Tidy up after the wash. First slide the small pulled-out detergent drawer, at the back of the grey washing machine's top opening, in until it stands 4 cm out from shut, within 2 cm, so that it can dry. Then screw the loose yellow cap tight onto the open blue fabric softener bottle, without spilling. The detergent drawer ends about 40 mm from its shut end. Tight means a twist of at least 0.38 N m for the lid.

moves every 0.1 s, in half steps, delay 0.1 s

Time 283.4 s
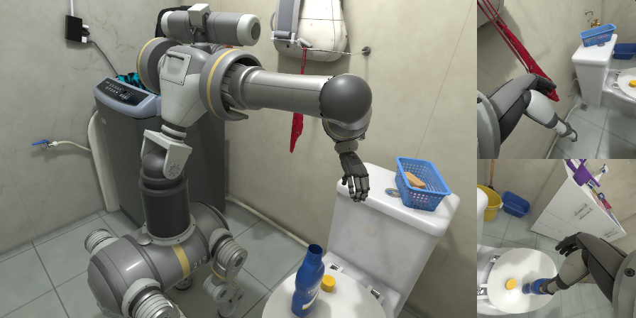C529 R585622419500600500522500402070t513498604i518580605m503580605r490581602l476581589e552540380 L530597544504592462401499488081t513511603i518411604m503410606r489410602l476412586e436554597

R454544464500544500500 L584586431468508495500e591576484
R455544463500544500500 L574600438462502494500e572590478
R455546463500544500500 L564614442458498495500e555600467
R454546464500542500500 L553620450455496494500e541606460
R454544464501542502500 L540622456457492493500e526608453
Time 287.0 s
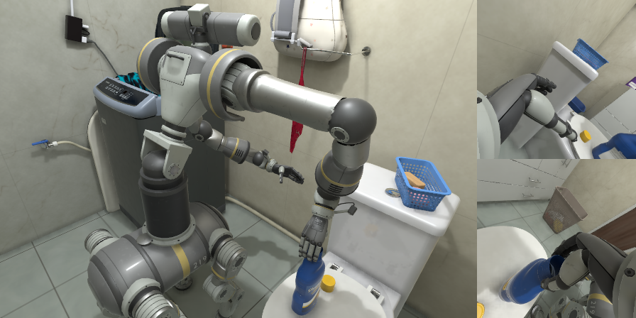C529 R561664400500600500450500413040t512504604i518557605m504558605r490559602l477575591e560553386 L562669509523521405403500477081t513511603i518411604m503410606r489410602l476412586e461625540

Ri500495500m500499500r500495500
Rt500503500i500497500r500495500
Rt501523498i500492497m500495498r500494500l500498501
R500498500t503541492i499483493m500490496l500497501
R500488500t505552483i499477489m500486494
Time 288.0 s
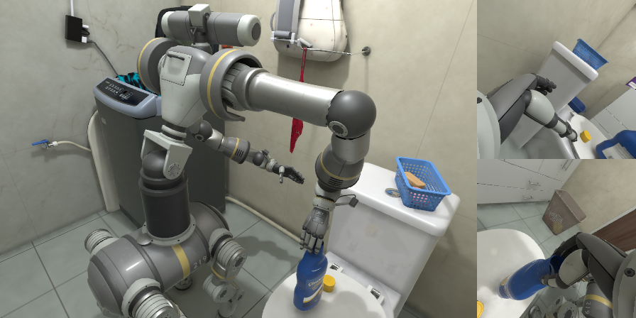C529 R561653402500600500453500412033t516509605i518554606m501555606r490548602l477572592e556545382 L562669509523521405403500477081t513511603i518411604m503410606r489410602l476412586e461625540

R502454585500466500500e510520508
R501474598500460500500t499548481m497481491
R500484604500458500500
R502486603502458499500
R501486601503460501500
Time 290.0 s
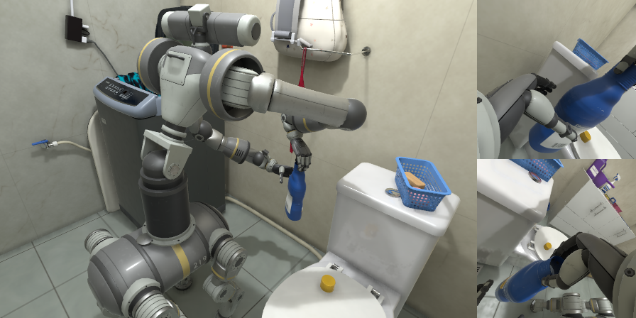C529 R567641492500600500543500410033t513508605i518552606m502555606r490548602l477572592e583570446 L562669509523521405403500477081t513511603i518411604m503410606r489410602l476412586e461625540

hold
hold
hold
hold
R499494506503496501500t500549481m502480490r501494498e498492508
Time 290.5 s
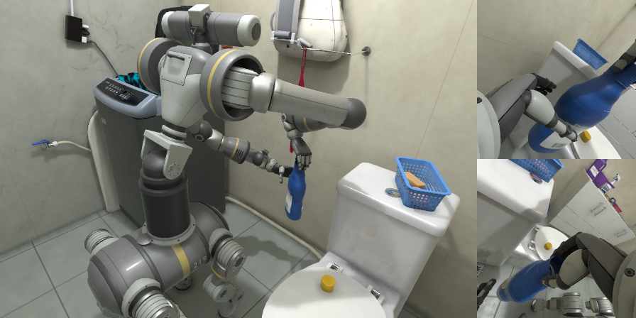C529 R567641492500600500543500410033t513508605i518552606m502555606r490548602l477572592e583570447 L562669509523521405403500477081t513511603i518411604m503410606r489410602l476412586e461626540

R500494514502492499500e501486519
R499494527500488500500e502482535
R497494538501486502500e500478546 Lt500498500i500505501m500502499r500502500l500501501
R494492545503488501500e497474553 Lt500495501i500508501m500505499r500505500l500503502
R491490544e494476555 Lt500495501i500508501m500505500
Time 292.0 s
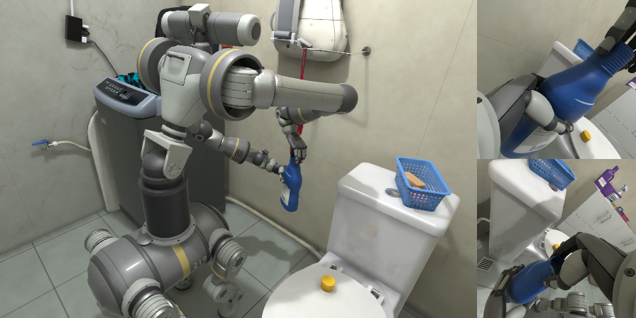C529 R565641506500600500553500415033t510508604i518552606m504555607r489550603l477572592e582564464 L562669509523521405403500477062t513498604i518423605m503423605r490424602l477425592e462625540

Lt504451485r500507500
Lt505450484i499530496m500517498l500503500
Lt505452484
Lm501517497r501508500l500504501
Lt505451483l500504501
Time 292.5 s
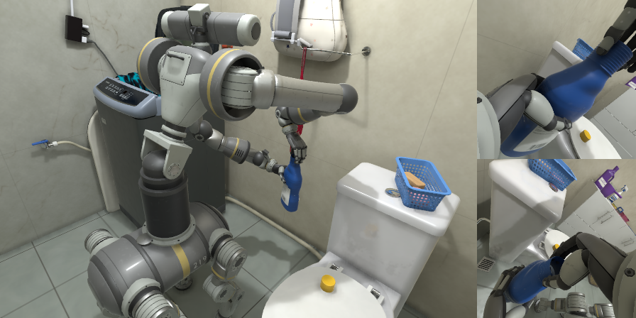C529 R565641506500600500553500415033t511508604i518552606m504555607r489550603l477572592e582564464 L562669509522521405403500477057t512494605i517425605m503425605r489425602l477428591e462625540

hold
R499498498t504540489i499480491m500484493r501494498
Rt501514499i499493498m500494498r500498499
Rt500499500i501500500m501500500r500501500
Ri502500500m501501500
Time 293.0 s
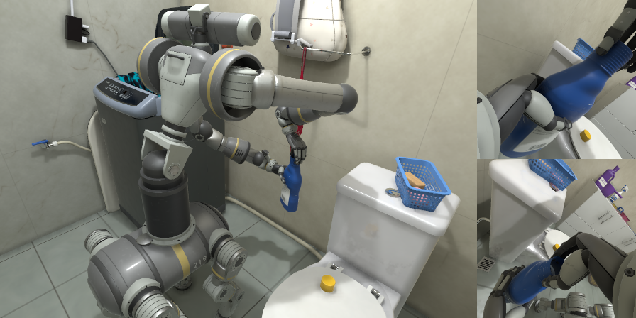C529 R565642506500600500554500416035t510506605i517552606m503555607r489550603l477572592e582564463 L562670509522521405403500477057t512495605i517425605m503425605r490426603l476429592e462625540

Ri501501500m500501500r500501500l500501500
Rt500501500r500501500
Rt500499499i500503499m500503499r500503500l500504499 Lr500507499l501502500
Rt501500499i499508499m500508498r500505499l500507498
Rt502501500i499514499m500510498r500509499
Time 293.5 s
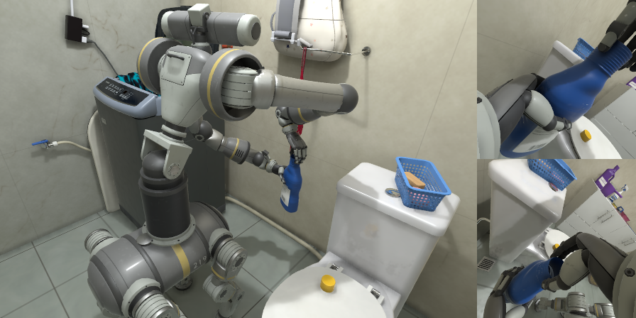C529 R565641506500600500553500415040t511504604i518555606m503558607r489552603l476574592e582564463 L562670509523521405403500477057t512494605i516425605m503425605r489426602l476429592e462625540

Rt502500500i499513500m500510499r500512500l500509496
R500500500t501500501i500509500m500507500r500512500l501507497
Rt500502500r500510500l500507497 L500494500
R500496500t500501500i500503500m500503500r500508499l500505497
R499480498t500498500i500505500m500505500r500508500e502476503
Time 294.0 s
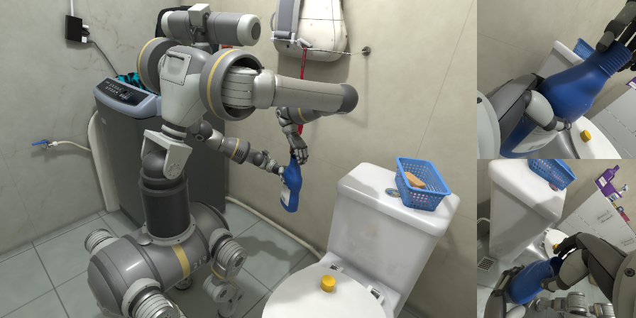C529 R565641506500600500553500415053t512505604i518570605m503570605r489567603l477584588e582564463 L562670509523521405403500477057t511494605i516425605m503425605r489426602l476429592e462625540

R499460498t500493500i500508500m500508500r500510500l500503498e505454504
R499436491t500492500i500509500m500509500r500509500e506444491
R499426477500502500500t500495500m500506500l499503498e509434477
R498452436500506500500e512450446
R495488397500510500500e512484410
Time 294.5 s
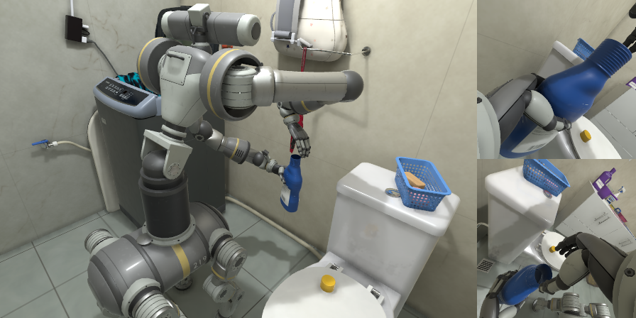C529 R565628504500600501553501415069t512498604i518580605m503580605r489580602l477585587e583552461 L562670509523521405403500477057t511494605i516425605m503425605r489426602l476429592e462625540

R495508375500512500500e507504389
R495516371500512500500e499514377
R496522372500510500500e488524368
R498530373500510500500e474524365
R505544378498512501500e462526373
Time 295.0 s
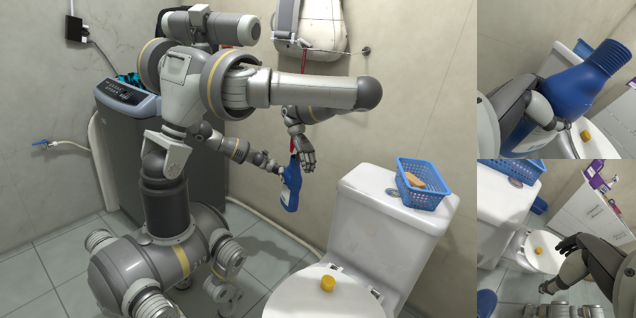C529 R564630472500600501544501410070t512498604i518581605m503581605r489581602l477585587e584552430 L562670509522521405403500477057t511494605i516425605m503425605r488426602l476429592e461626540

R511560388498510501500e452536383
R521580403499508498500e455536405
R529592415499508498500l500502499e464530440
R532602430500506500500l500501499
R536608442500504500500
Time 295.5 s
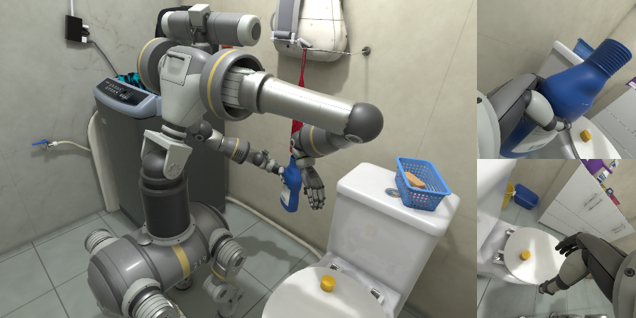C529 R568649442500600500535500406070t512498604i518581605m503581605r489581602l477585587e572561402 L562670509523521405403500477057t511494605i516425605m503425605r489426602l476429592e462625540

R538612450500504500500l500499500
R537612451502504499500l500498502 Lt507451483i501529496m501516498r501508500l500502500
R537612451502504499500l500497502
R536610454500504500500l500497502
R534600458
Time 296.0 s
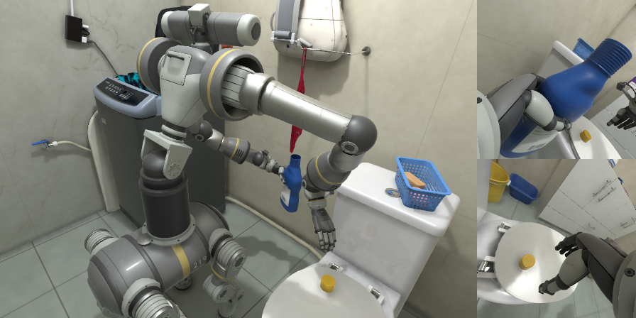C529 R578680427500600501532501405070t512498604i518581605m503581605r489581602l477584588e574571408 L562670509523521405403500477057t511494605i517425605m502425605r489426602l476429591e462625540

R530584463499502498500 Lt507451483l500501500
R520560472
R512538482502502499500
R507518493
hold
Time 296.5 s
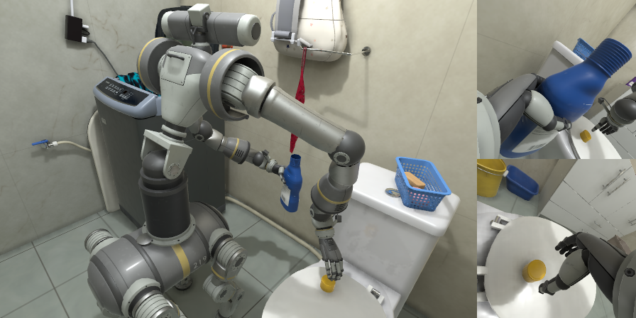C529 R585701418500600501530501404070t512498604i518581605m503581605r489581602l477582589e573583416 L562670509523521405403500477057t511494605i517425605m502425605r489426602l475428591e462625540

R500498500
hold
hold
hold
R501514497t500503501i500499500r500499500l500498501
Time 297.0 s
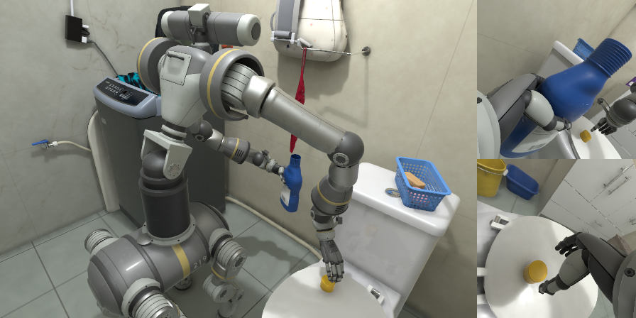C529 R585702418500600501529501404070t512498604i518581605m503581605r489581602l477582589e573584417 L562670509523521405403500477057t511494605i517425605m502425605r489426602l475428591e462625540

R504532495498500501500t500509501i500496501m500498500
R504546495t500502500i500499500m500499500
R504552495499500498500t500509501i500496501m500498500r500495500l500496502
R499552496499500498500t500498500i500501500r500499500l500499500
R499546498t500501500i500498500m500496500r500496500l500497501
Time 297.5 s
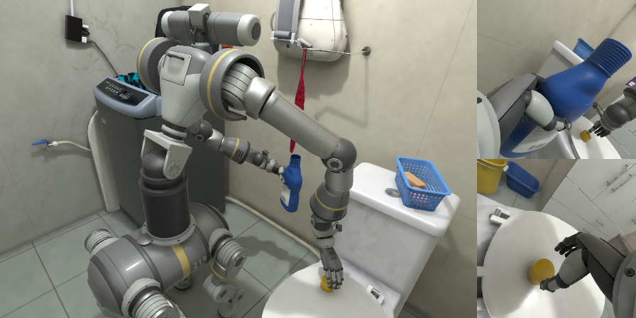C529 R586711417500600500530500404063t512503605i518578606m503579605r489579602l477579590e571592422 L562670509523521405403500477057t511494605i517425605m502425605r489426602l475428591e462625540

R500538500t500497499i500499499m500495500r500495500l500496501
R500530500t500495499m500495500l500492501
R500516500i500497500m500495500r500495500l500493501
Ri500495500m500495500r500495500l500494500
Rm500495500r500495500l500495500
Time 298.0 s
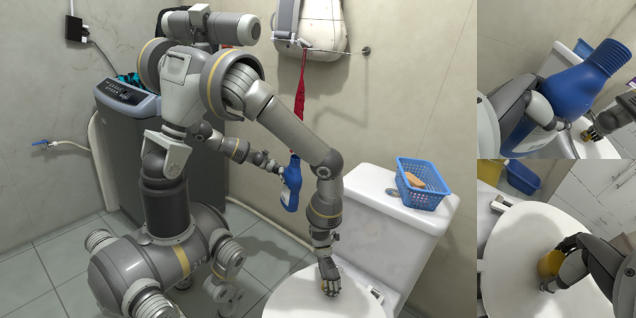C529 R586721417500600500529500404062t512500604i518576605m503573605r489572602l477571592e566601427 L562670509523521405403500477057t511494605i517425605m502425605r489426602l475428591e462625540

Ri500496500m500495500r500495500l500495500
Ri500496500m500495500r500495500l500495500
Ri500496500m500495500r500495500l500495500
Ri500495500m500495500r500495500l500495500
Ri500495500m500495500r500495500l500495500
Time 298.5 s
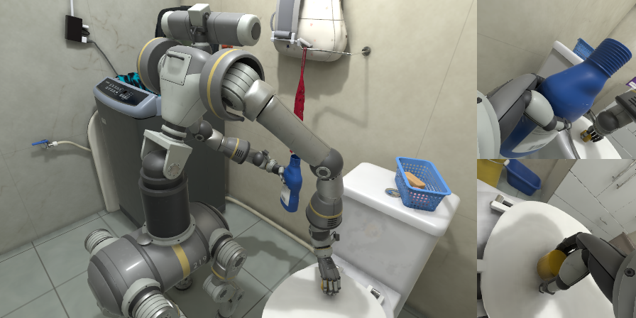C529 R586721417500600500530500404056t512499604i517569606m504566605r489565602l477563592e566601427 L562670509523521405403500477057t511494605i517425605m502425605r489426602l475428591e462625540

Ri500495500m500495500r500495500l500495500
R500496500i500494500m500495500r500495500l500495500
R500482500i500494500m500494500r500495500l500495500
R500462500i500494500m500494500r500495500l500495500
R500432500500498500500i500494500m500494500r500495500l501495500 Lm501516497l501501501
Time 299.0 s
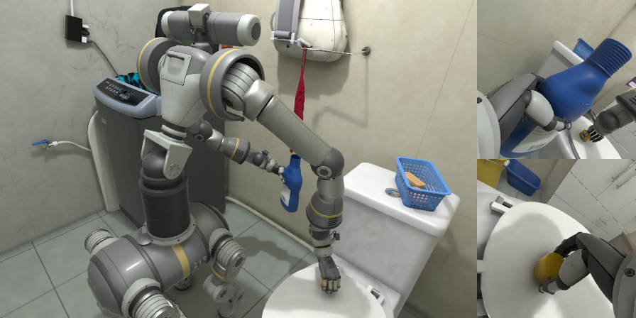C529 R586718417500600500530500404047t512499604i517560606m504557606r489556602l476555592e568597425 L562670509523521405403500477057t511494605i517425605m502425605r489426602l475428591e462625540

R504406502500494500500i500494499m500500499r500495500l501495500
R511388509500484500500i500494499r500495500l500495500
R517378515500474500500t501521501i500491498m500494498l499500500 Ll501503501
R525374519500468500500t502540495i499483493m500488496l500502500
R527374523503464501500t504554487i499475489m500485494
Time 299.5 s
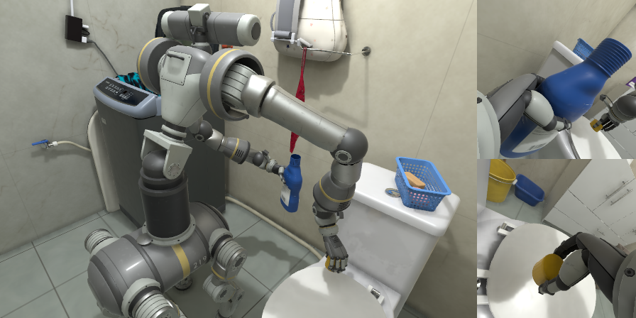C529 R589693419500600500541500409045t512498604i518556606m503555605r489550602l477548592e573577411 L562670509523521405403500477057t511494605i517425605m502425605r489426602l476428592e462625540

R527374523503462501500t504551487i499474488m501484493 Lt507451483l500501500
R529374521500460500500t504549486i500471487m502482492r500499500l500499500
R530374523500460500500
R528376524500460500500i499471487
R526378531500458500500
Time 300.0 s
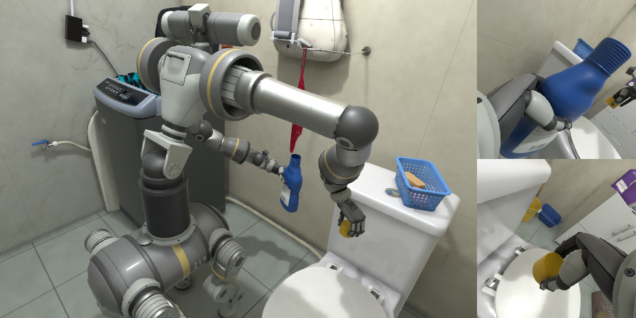C529 R597658425500600501570501429041t513503605i517557606m505556606r489549602l477550592e563557389 L562670509523521405403500477057t512494605i517425605m502425605r489426602l476428592e462625540

R523382545500452500500
R516396566501444502500
R507414589501438502500e489498491
R496442609500436500500
R485468621497436499500
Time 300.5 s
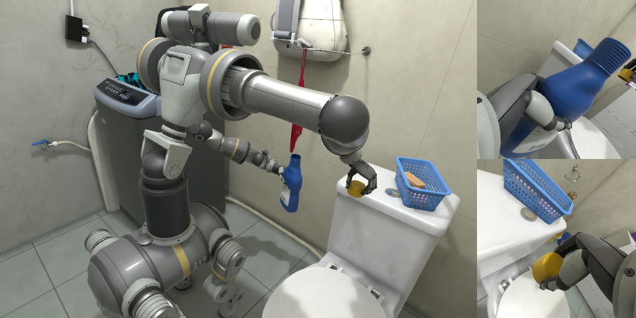C529 R602628441498600501595502470041t513503604i518557606m505556606r489548602l477550592e553550380 L562670509523521405403500477057t512494605i517425605m502425605r489426602l476428592e462625540

R479490626497436499500
R475500628499438498500
R475502628499440498500
R472504626499440498500
R456506617500436500500
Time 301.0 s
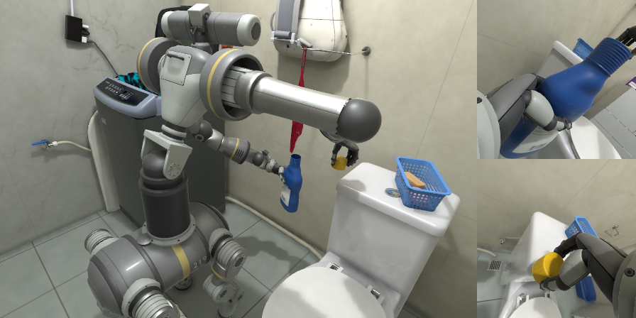C529 R597625476500600498595501530041t513503604i518557606m505556606r489548602l477550592e567555394 L562670509523521405403500477057t512494605i517425605m502425605r489426602l476428592e462625540

R440508604501432502500e534512557
R426508584503430501500
R417508566503432501500
R412512552501436502500
R420510547501442502500
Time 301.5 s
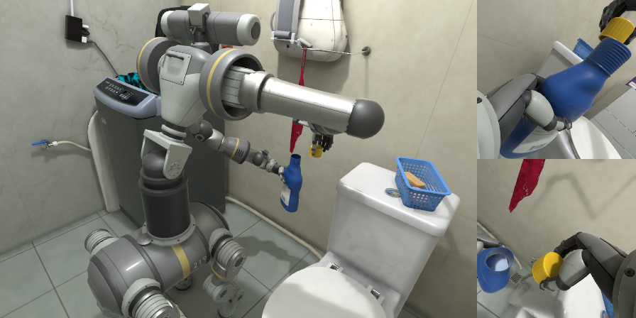C529 R580627502501600499558501581041t513503604i518557606m505556606r489548602l477550592e576560408 L562670509523521405403500477057t512494605i517425605m502425605r489426602l476428592e462625540

R440508533501456502500
R461504521501472502500
R481502511501486502500
hold
Rt505548487i498472488m499480491
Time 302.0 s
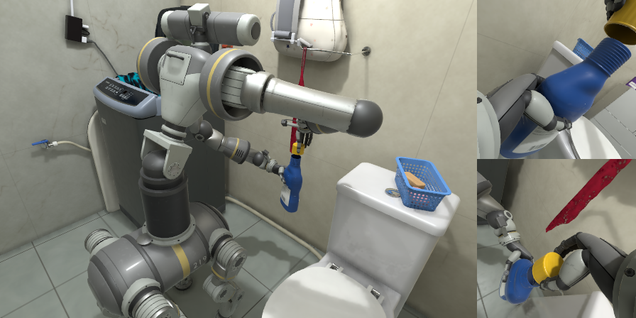C529 R566629511500600499525501597041t513503604i518557606m505556606r489548602l477550592e578562415 L562670509523521405403500477057t512494605i517425605m502425605r489426602l476428592e462625540

hold
hold
R501502502496502505500e505492511
R503506505491502511500
R504510507487500513500
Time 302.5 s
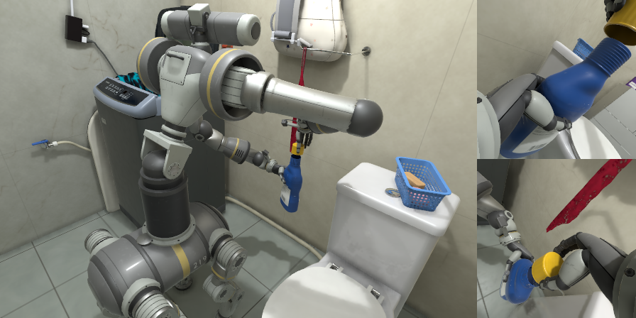C529 R566629511497600497526503597041t514503605i520557606m507556606r489548602l477550592e579561417 L562670509523521405403500477057t512494605i517425605m502425605r489426602l476428592e462625540

R505510504487500513500
R505508504490500514500
R503508505492500513500
R500506500493500507500
R494504495
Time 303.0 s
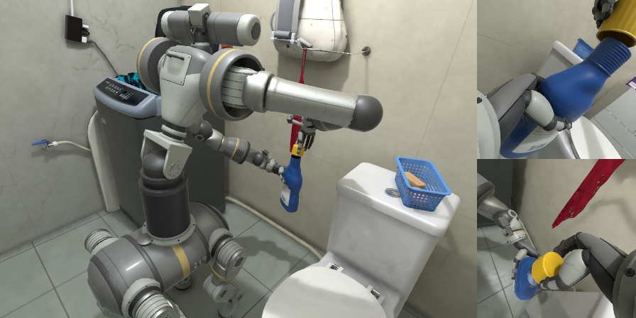C529 R567632512484598487525516596041t514503605i520557606m507556606r489548602l477550592e581560421 L562670509523521405403500477057t512494605i517425605m502425605r489426602l476428592e462625540

R493502493
R492502491502500499500
R492502491
R492500491503500498500
R493500490512500489500t505549487m498480490
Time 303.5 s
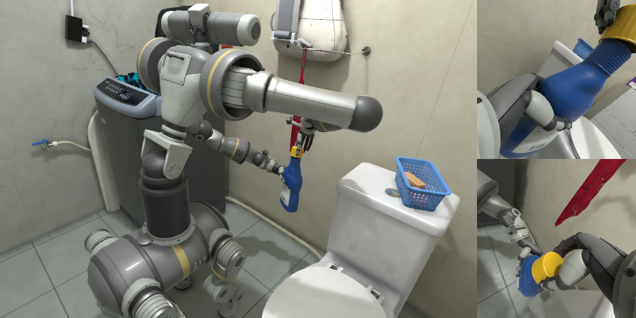C529 R565633510484598487525517596041t514503605i520557606m507556606r489548602l477550592e580561420 L562670509523521405403500477057t512494605i517425605m502425605r489426602l476428592e462625540

R492502488524500482500
R490504490529500478500
R493504493529500478500
R496506498517500486500t504549486m496479489
R500508500
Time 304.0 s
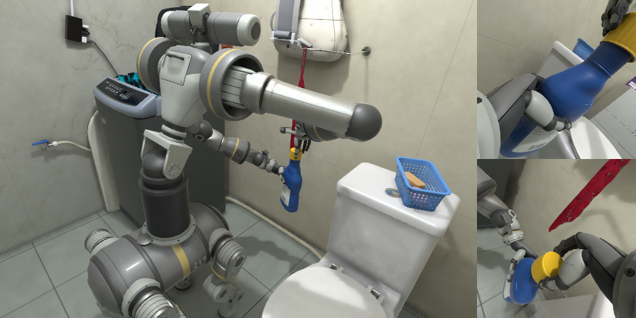C529 R564634509501600509525491596041t515503605i520557606m508556606r489548602l477550592e576564411 L562670509523521405403500477057t511494605i517425605m502425605r489426602l476428592e462625540

R502510503
R501510502
R500510500
R500510500
R500510500
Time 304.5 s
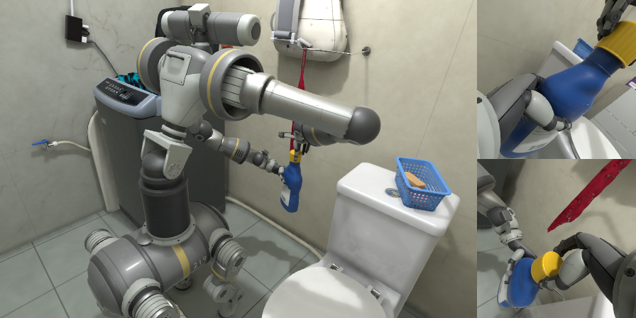C529 R564637509502600509525490596041t516503605i520557606m509556606r489548602l477550592e576565411 L562670509523521405403500477057t512494605i517425605m502425605r489426602l476428592e462625540

R498510501
R498510501
R500510500
R499506498
hold
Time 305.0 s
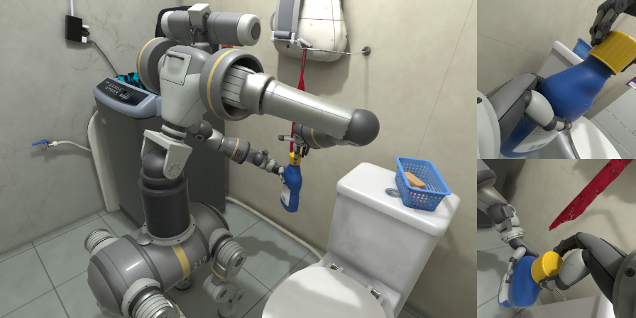C529 R564640509502600509525490596041t516502605i520557606m509556606r489548602l477550592e577567412 L562670509523521405403500477057t512494605i517425605m502425605r489426602l476428592e462625540

hold
Rt504549486i496473488m496478488
R500500500500504500500
R502500499499520503500m498479489 L497494499498500504500
R503500501497538507500i496472488m503486493 L493494497497500507500
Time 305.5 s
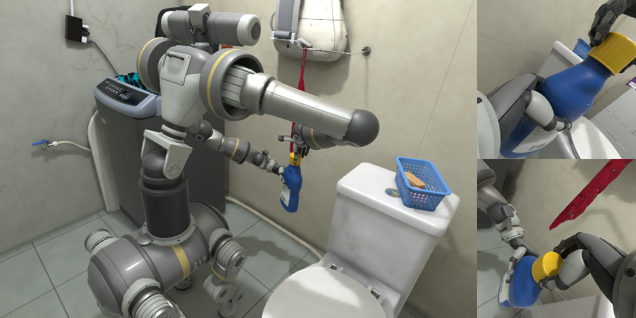C529 R564640509503600509526490596040t517503605i520557606m501553605r489548602l477550592e577567412 L562670509523521405403500477057t512494605i517425605m502425605r489426602l476428592e462625540

R504502499495554513500m504488495e507512524 L486494497496500512500e482498527
R506502498492568517500 L482494495495500518500
R508502497491582511500t501548486i496471487m503486493 L488494496496500512500
R505502497489592502500 L496494498499500506500
R505502497489594498500
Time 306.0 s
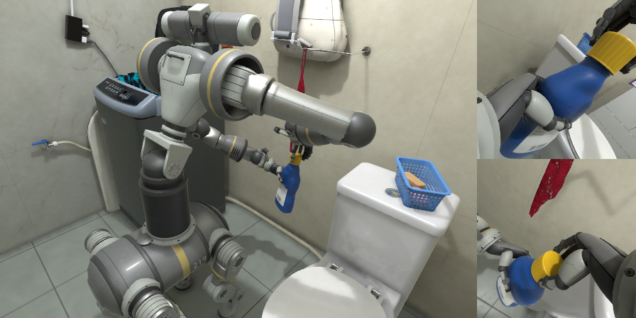C529 R565640508495600504574501568040t517503605i520558606m501553605r489548602l477550592e578572419 L559669508520520404403488477057t512494605i517424605m502425605r488426602l476428592e458625545

R504500495491596497500e504544584
R503500493489596495500t501548487m503484492e503530590 L499494498
R501502494488594496500e505506596
R501502494489590495500e507484592 Lt505452483i500530495m502517497r502508500l502501500
R501502494489586495500e507472582 L500494500501500497500
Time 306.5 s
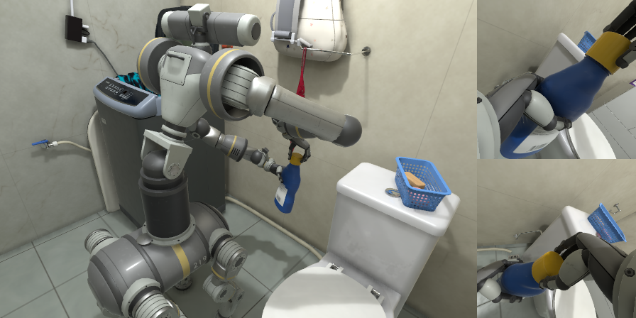C529 R566641507496600497599504485040t514503605i519558606m501554605r489548602l477550592e580580442 L559670508520520404404487477057t512494605i517424605m502424605r488426602l475428592e458625545

R500500493490588492500e506466576 L501494502501500494500
R498500494490594490500e502460571 L504494502503500493500
R497502495492596488500e501454562 L505496504503500491500
R496500493493596490500e500448553 L506496505504500488500
R496500493495596489500m503482491e500450539 L508496504504500488500
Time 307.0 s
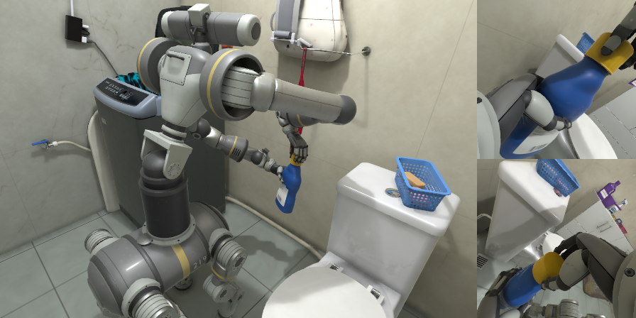C529 R565640505497600493554496416040t511504604i519558606m501555605r489548602l477550592e581570461 L560670508520521404403491477057t512493605i516424605m502424605r489426603l477428592e459625544

R495500496497598488500e500476514 L508494504502500489500r501507500l499502500
R493502497497598492500 L505496504502498492500
R494504499499598496500 L503496505502498492500
R494502499499598498500 L501496504501500494500
R496500501500596500500e507506454
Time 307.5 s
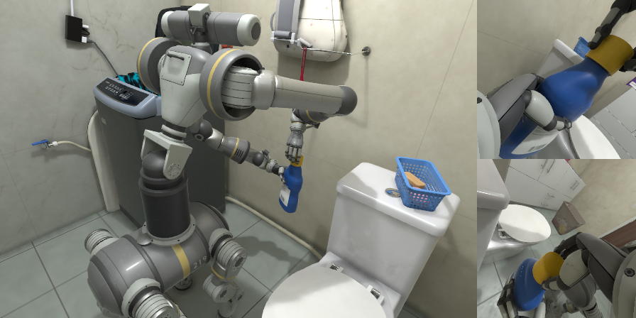C529 R563641505497600494458493410040t510504604i519558606m502555605r489548602l477550592e582567460 L562670509522521405403499477057t512494605i515424605m502424605r488426603l476428591e462625541

R497502502500596500500
R498502504499596503500
R498502504501592502500 L499496503
R499500506500586500500t508547487i497470487m502480491
R499500506500578500500
